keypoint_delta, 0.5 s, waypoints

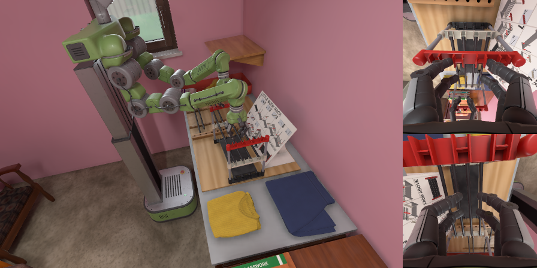R 94 660 729, 0 100 0, -99 0 -16, 25, tips 19 -21 147, 18 21 147, -18 20 147, -18 -20 147. L 71 628 970, 6 96 -28, 98 -1 19, 60, tips 18 37 147, 18 -38 146, -18 -29 146, -18 30 146. Base. Camera 952, -9 66 75, 99 13 0

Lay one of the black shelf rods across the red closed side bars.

R502475549494499500507499502t500503500i500497500m500497500r500503500 L494480503519500505488502498t500508500i500493500m500485500r500515500
